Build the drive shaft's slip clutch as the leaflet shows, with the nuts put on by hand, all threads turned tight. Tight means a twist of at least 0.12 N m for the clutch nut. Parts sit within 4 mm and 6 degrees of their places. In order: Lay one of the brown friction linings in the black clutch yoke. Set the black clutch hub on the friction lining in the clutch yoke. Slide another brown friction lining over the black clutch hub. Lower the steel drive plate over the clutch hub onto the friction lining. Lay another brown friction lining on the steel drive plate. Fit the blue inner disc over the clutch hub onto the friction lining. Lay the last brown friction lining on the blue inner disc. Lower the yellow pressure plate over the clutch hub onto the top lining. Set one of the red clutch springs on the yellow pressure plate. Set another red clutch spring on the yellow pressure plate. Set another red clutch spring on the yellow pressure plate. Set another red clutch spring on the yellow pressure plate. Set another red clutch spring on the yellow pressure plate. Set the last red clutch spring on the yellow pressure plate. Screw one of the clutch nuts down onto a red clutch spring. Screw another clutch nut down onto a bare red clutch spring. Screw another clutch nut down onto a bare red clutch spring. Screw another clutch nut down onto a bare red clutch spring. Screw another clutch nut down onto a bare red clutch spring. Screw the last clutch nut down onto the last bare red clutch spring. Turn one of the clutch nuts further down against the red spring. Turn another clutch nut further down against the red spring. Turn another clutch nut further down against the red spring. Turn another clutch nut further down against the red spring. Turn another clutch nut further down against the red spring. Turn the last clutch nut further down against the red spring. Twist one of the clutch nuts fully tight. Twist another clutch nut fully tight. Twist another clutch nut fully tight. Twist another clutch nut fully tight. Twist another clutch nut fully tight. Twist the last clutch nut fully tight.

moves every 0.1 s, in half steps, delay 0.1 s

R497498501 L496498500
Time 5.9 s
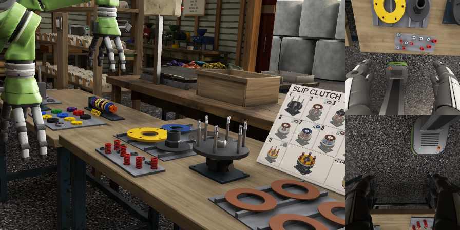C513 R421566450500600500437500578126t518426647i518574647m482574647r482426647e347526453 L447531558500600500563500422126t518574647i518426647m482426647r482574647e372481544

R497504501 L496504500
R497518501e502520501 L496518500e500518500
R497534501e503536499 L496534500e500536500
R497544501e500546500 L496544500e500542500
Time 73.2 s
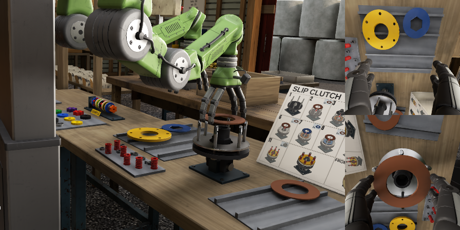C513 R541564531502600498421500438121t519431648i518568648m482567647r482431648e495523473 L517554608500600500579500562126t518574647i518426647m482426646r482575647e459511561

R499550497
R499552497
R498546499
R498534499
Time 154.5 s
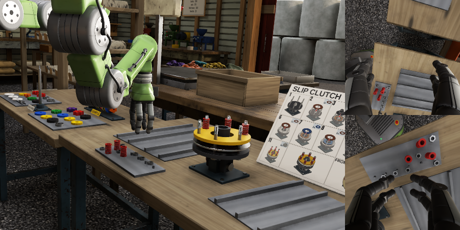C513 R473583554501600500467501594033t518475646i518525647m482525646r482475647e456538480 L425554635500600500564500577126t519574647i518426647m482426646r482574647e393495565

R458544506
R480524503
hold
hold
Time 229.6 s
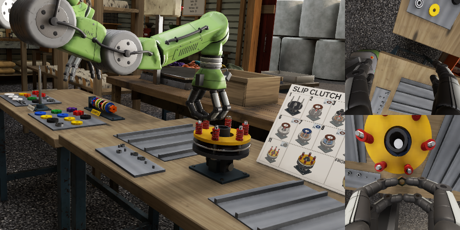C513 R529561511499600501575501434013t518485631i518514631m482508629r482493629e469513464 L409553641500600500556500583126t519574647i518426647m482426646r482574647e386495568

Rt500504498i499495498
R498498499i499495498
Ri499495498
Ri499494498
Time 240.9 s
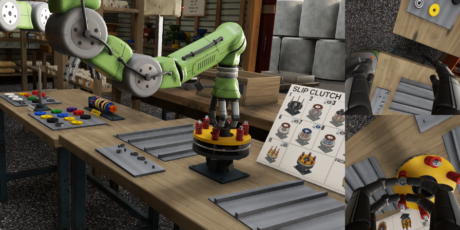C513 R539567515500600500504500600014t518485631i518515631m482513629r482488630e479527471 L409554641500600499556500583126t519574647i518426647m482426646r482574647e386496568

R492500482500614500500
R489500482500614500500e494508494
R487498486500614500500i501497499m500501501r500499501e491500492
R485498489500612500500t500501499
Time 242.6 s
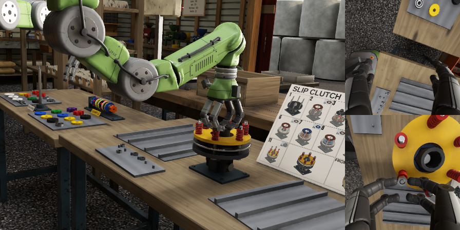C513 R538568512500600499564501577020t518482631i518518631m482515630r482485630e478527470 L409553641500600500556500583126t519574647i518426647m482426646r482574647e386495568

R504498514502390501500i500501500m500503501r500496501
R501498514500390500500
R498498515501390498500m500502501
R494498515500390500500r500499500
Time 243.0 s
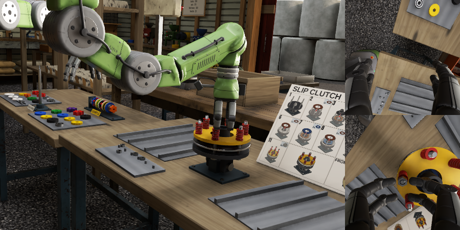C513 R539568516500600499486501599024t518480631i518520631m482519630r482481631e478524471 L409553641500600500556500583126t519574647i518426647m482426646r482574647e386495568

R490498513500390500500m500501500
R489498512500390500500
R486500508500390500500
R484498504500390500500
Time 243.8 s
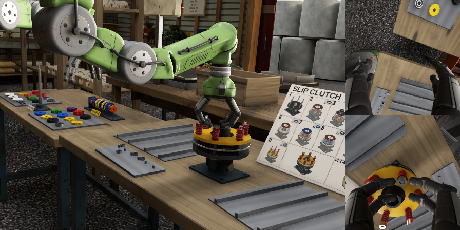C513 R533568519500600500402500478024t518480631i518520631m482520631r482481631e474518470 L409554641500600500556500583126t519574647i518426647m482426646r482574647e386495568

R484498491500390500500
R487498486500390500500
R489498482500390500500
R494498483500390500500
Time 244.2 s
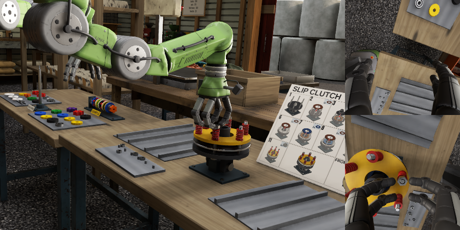C513 R530568517500600500450500413024t518480631i518520631m482520631r482480631e471516468 L409554641500600500556500583126t519574647i518426647m482426646r482574647e386495568

R496498482499392502500
R499498481499390502500
R502500480500390500500
R507500483500390500500
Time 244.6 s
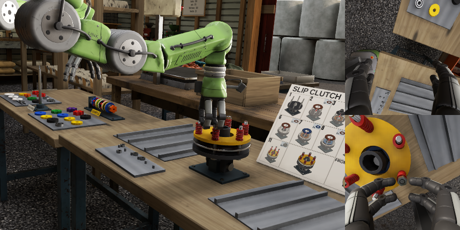C513 R530567514500600499530499404024t518480631i518520631m482520631r482480631e469512466 L409554641500600500556500583126t519574647i518426647m482426646r482574647e386495568

R508500486500396500500e505496499
R505498491500436500500e504502500
R501498494500478500500e503500502
R499498497
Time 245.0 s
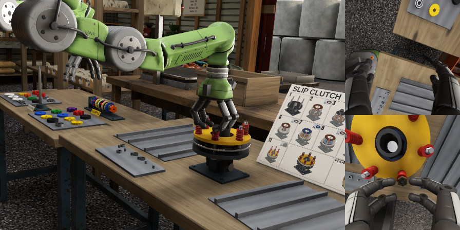C513 R532567511500600500578500438024t518480631i518520631m482520631r482480631e470511465 L409553641500600500556500583126t519574647i518426647m482426646r482574647e386495568

hold
Rt500503500i500497500m500497500r500503500
Rt500506500i500495500m500495500r500505500
R499498497500502500500i500495500m500495500r500505500
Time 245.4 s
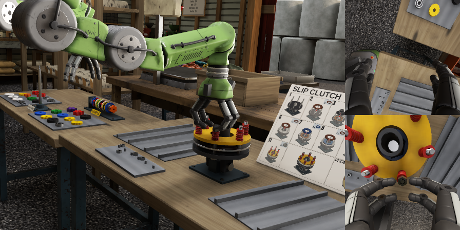C513 R531568511500600500578500438022t518481631i518519631m482519631r482482631e470511465 L409554641500600500556500583126t519574647i518426647m482426646r482574647e386495568

R499498497500508500500t500501499i500497499m500497499r500503499
R498498499500518500500t500506496i500489494m500489494r500510494
R494498503500552500500t500511492i500482488m500483489r500517489
R490498510500590500500t500512493i500482489m500483490r500517490
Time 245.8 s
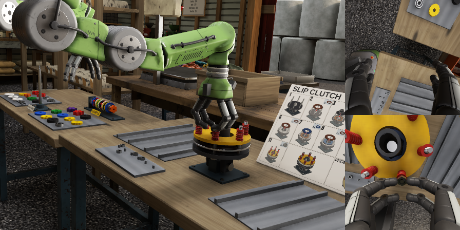C513 R531568512500600499570500429013t518485630i518514630m482510628r482489628e470512465 L409554641500600500556500583126t519574647i518426647m482426646r482574647e386495568

R492498514501606498500t500511494i500484491m500491496r500510496
R496498516501610498500t500509496i500487494m500495499r500505499
R498498515501610498500t500506497i500490496m500498500r500502500
R503498515500610500500t500504498i500493497m500500501r500500501
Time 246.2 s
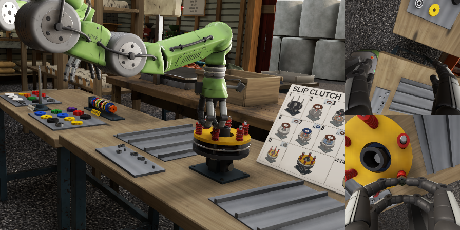C513 R530567515500600499499499400012t518486630i518514630m482506627r482494627e470516467 L409553641500600500556500583126t519574647i518426647m482426646r482574647e386495568

R506500513502610501500t500503498i500495497m500502501r500498501
R507500511501610498500t500502499i500496498m500503502r500497502
R511500509501610498500i500497499m500504502r500496502
R513500505500610500500t500502499
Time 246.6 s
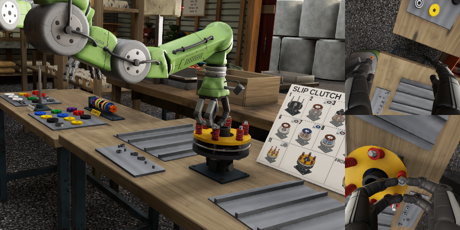C513 R531568518500600499426500433013t518485630i518514630m482509628r482492628e473520470 L409554642500600500556500583126t519574647i518426647m482426646r482574647e386495568

R515498502500610500500t500501499i500498499m500503501r500497501
R516500500500610500500
R516500496500610500500t500501500r500498501
R516498493501610498500m500501501
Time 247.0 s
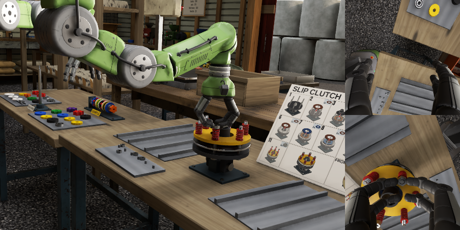C513 R535568519500600499400500508014t518485630i518515631m482512630r482489629e477523472 L409554642500600500556500583126t519574647i518426647m482426646r482574647e386495568

R513498489501610498500i500498500
R511500488500610500500
R511500485500610500500m500501500r500499500
R507500483501610498500i500498499
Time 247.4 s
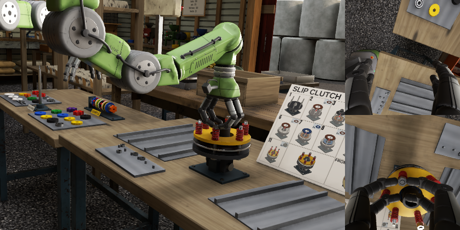C513 R538568518500600499439500579015t518485631i518515631m482512630r482488630e479526472 L409553641500600500556500583126t519574647i518426647m482426646r482574647e386495568

R504500481501610498500
R500500479500610500500
R496500482500610500500
R494500483500610500500i500496499m500499500r500501500e497506494
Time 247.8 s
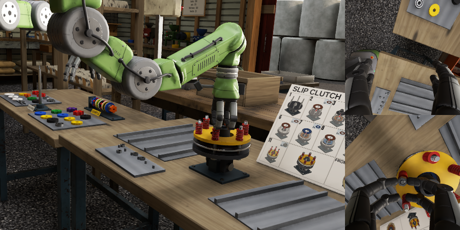C513 R539568514500600499517501599015t518485631i518516631m482513630r482487630e479529471 L409554641500600500556500583126t519574647i518426647m482426646r482574647e386495568

R491498483500608500500t500502499
R488498484500608500500m500498499r500502499
R486500488501610498500
R484498491501602498500t500501499m500500499r500500499
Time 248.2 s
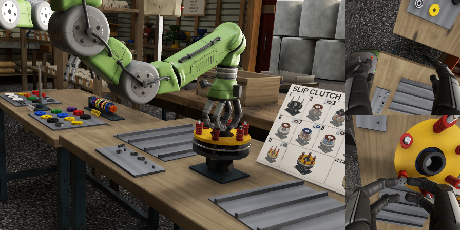C513 R537568511500600500583500555014t518485631i518515631m482512630r482488630e477532469 L409554641500600500556500583126t519574647i518426647m482426646r482574647e386495568

R490498494500564500500i500497499m500501500r500499500
Rr500499501
hold
R499498497500500500500
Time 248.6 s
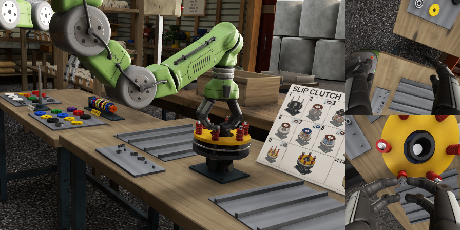C513 R535568511500600500598500519014t518485631i518515631m482512629r482487630e476533469 L409554641500600500556500583126t519574647i518426647m482426646r482574647e386495568

Rt500502499
R499498497500498500500t500501499i500498499
R499498497500492500500t500501500i500499500
R501500498500480500500t500499500i500501500r500499500
R507500499500446500500t500498500m500502500r500498500
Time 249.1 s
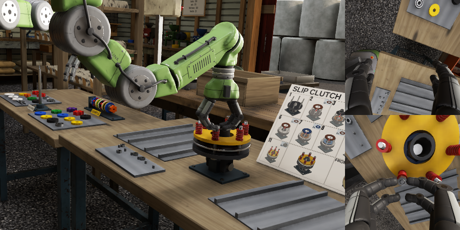C513 R535568511500600499597500523015t518484631i518515631m482512629r482487630e476532469 L409554641500600500556500583126t519574647i518426647m482426646r482574647e386495568

R511498504500410500500t500497500i500502500m500503500r500497500
R512498507500392500500t500497500i500503500m500504500r500497500
R510498510502390501500t500497500i500504500m500504500r500496500
R506498513502390501500
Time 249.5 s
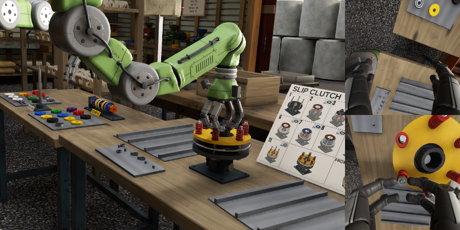C513 R538568512500600499562500578021t518481631i518518631m482515630r482484630e478530470 L409553641500600500556500583126t519574647i518426647m482426646r482574647e386495568

R504498514500390500500m500503500r500497500
R501498514500390500500m500502501r500498500
R497498514500390500500i500500499m500502501
R492498514500390500500r500499500
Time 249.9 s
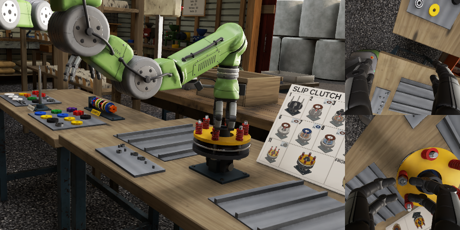C513 R539568515500600500484500599025t518480631i518520631m482519630r482481630e479526472 L409553641500600500556500583126t519574647i518426647m482426646r482574647e386495568

R490498513500390500500
R489498512500390500500
R485498510502390501500
R484498504502390501500
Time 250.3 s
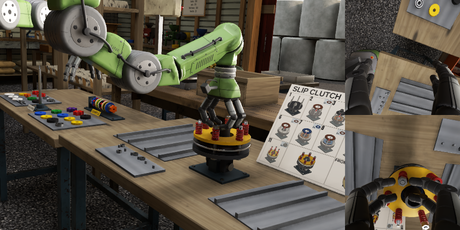C513 R537568519500600499416500555024t518480631i518520630m482519630r482481630e478524472 L409554641500600500556500583126t519574647i518426647m482426646r482574647e386495568

R483498502500390500500
R482498499500390500500
R482498495500390500500
R484498491500390500500
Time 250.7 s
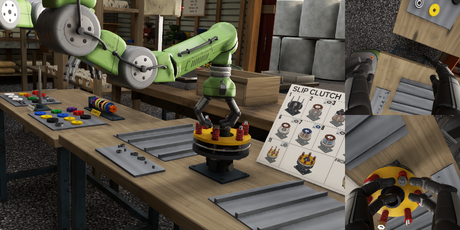C513 R533568519500600500403500476024t518480631i518520630m482519630r482481630e475521471 L409554641500600500556500583126t519574647i518426647m482426646r482574647e386495568

R485500489500390500500
R486500488502390501500
R489498482500390500500
R495498481500390500500
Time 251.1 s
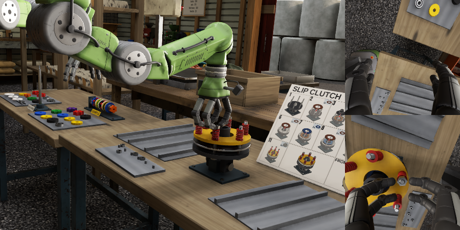C513 R530568517500600500452500412024t518480631i518520630m482519630r482481630e471519468 L409554641500600500556500583126t519574647i518426647m482426646r482574647e386495568

R496498482500390500500
R499500481500390500500
R504500481499390502500
R507498483499390502500
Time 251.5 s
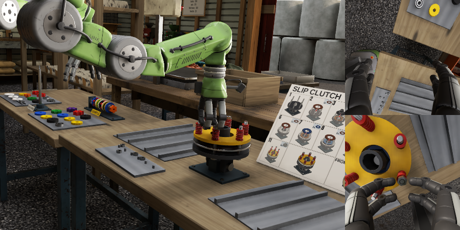C513 R530568513500600500532500405024t518480631i518520630m482519630r482481630e470515466 L409554641500600500556500583126t519574647i518426647m482426646r482574647e386495568

R508498486500396500500
R505498491500434500500
hold
R499498497
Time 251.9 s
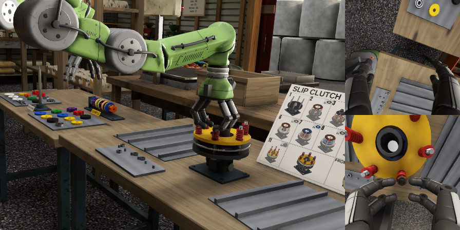C513 R532568511500600499580500440024t518480631i518520630m482519630r482481630e470513465 L409553641500600500556500583126t519574647i518426647m482426646r482574647e386495568

hold
Rt500503500i500497500m500497500r500503500
Rt500506500i500495500m500495500r500505500
R498500499500502500500
R498500499500508500500t500500499i500499500m500499500r500501500
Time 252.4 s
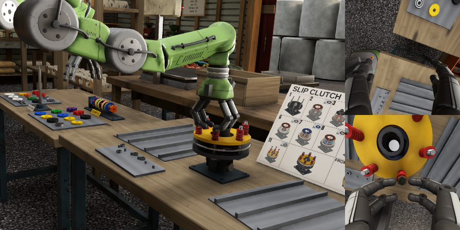C513 R532568511500600499580500440017t518484631i518517630m482516630r482484630e470513465 L409554641500600500556500583126t519574647i518426647m482426646r482574647e386495568

R497498501501518498500t500503498i500493497m500494497r500506497
R493498505501554498500t500508495i500486492m500487492r500513492
R491500508500590500500t500513493i500480488m500481488r500519488
R492500514500608500500t500510494i500483490m500487492r500513492
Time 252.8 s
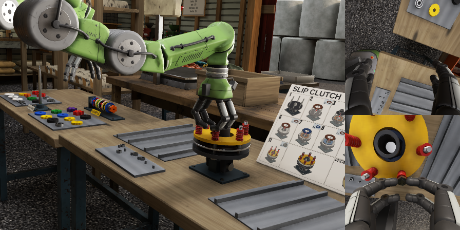C513 R531568512500600500559500419012t518486629i518514630m482508626r482492626e470515466 L409553641500600500556500583126t519574647i518426647m482426646r482574647e386495568

R494500515500610500500t500510495i500485492m500493498r500507498
R498498515501612498500t500508497i500488495m500496500r500504500
R501500514501610498500t500505498i500492497m500499501r500501501
R504500514500610500500t500504498i500494497m500501501r500499501
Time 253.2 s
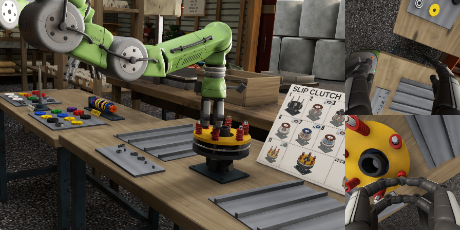C513 R530568516500600499481500402012t519486630i518514630m482506627r482494627e471519468 L409554641500600500556500583126t519574647i518426647m482426646r482574647e386495568

R507500511502612501500t500503499i500495498m500503502r500497502
R511500509502612501500t500502499i500497499m500503502r500497502
R512500507500612500500m500503502r500496502
R514500503500610500500t500501499i500498499m500503501
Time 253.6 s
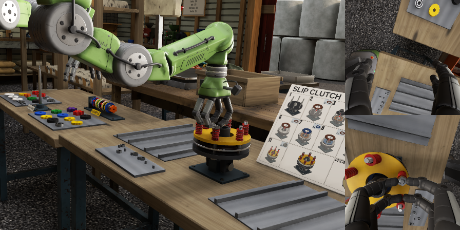C513 R532568519500600500414500448013t519486630i518514630m482509629r482491629e474522471 L409554641500600500556500583126t519574647i518426647m482426646r482574647e386495568

R516500500501610498500t500501500r500497501
R515500497501610498500m500502501
R516500493500610500500i500499500
R515500490500612500500m500501501
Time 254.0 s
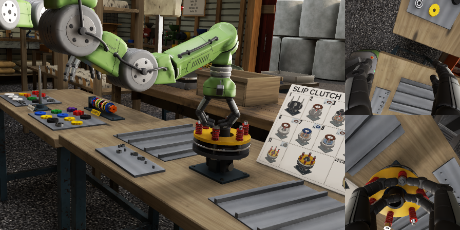C513 R536568519500600500404500528014t519485631i518515630m482511630r482488630e477524472 L409554641500600500556500583126t519574647i518426647m482426646r482574647e386495568

R512500486500612500500m500501500
R509500484501610498500
R507500483501610498500m500501500r500499501
R503500483500610500500
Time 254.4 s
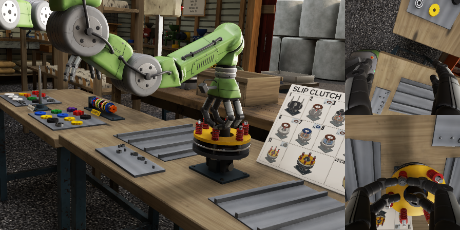C513 R538568517500600500456500590014t519485631i518515631m482512630r482488630e479527472 L409554641500600500556500583126t519574647i518426647m482426646r482574647e386495568

R501500482500612500500
R496498482500610500500
R494498483500610500500
R491500483500612500500
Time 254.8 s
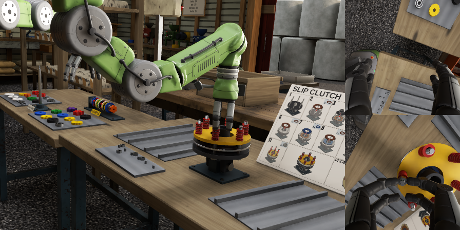C513 R538568513500600500537500593015t519485631i518516631m482513630r482487631e479531470 L409553641500600500556500583126t519574647i518426647m482426646r482574647e386495568

R487500486501610498500t500501499
R485498489501610498500
R484498491500604500500
R490500494499566502500
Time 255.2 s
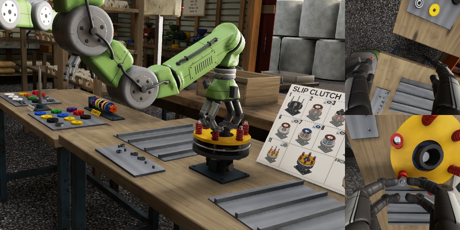C513 R536568511500600500594500535015t519485631i518516631m482513630r482487631e477534469 L409553641500600500556500583126t519574647i518426647m482426646r482574647e386495568

Rt500502499i500497498m500499499r500501499e491474495
Ri500496498
R499498497500500500500
Rm500498499r500502499
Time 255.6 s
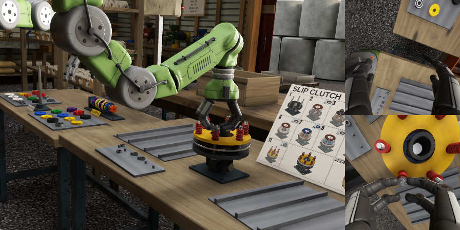C513 R535568511500600500599500517014t519485630i518515631m482512629r482488630e476533469 L409554641500600500556500583126t519574647i518426647m482426646r482574647e386495568

Rt500503499i500496498
Rt500502500i500497499m500499500
R499498497501498498500t500501499i500499499m500501500r500499500
Rt500499500i500501500
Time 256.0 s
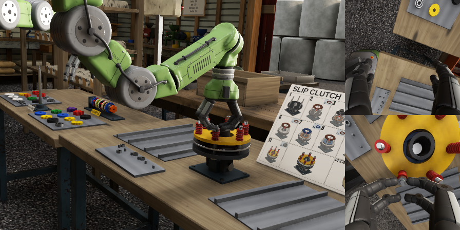C513 R535568511500600500599500517014t519485631i518515631m482511629r482489629e476533469 L409554641500600500556500583126t519574647i518426647m482426646r482574647e386495568

R499498497500496500500t500498500i500501500m500503501r500497501
R501496498500488500500t500497500i500502500m500503500r500497500
R504492500500464500500t500497500i500503500m500504500r500496500
R506484501500444500500t500495500i500505500m500507500r500493500
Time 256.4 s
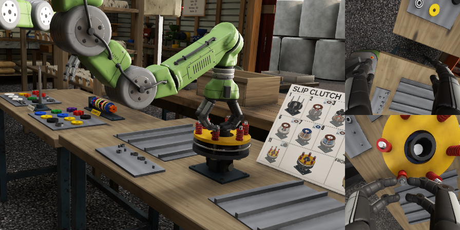C513 R536567511500600500595500530019t519482631i518517631m482514629r482486629e477532469 L409554641500600500556500583126t519574647i518426647m482426646r482574647e386495568

R502464501500454500500m500507501r500493501
R491450504500470500500
R470460517500454500500
R448480530499428502500
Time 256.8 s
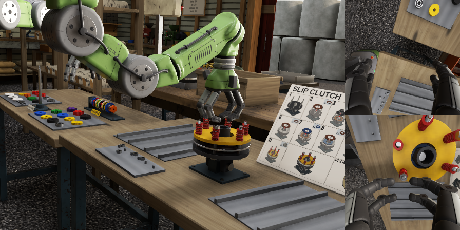C513 R534560513500600500580500561027t519478631i518521631m482521630r482479630e476525469 L409553641500600500556500583126t519574647i518426647m482426646r482574647e386495568

R441492535499416502500
R440498537500414500500
R440502537502414501500
R441502535502414501500
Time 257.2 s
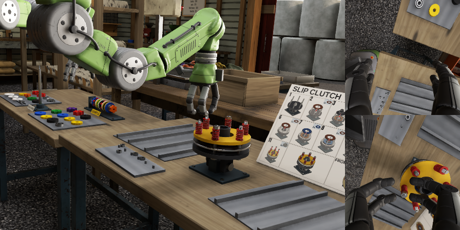C513 R520559521500600500527500596027t519478631i518522631m482521630r482479630e469523470 L409554641500600500556500583126t519574647i518426647m482426646r482574647e386495568

R439502534500412500500
R439504534499412502500
R441510535499414502500
R441518535502414501500
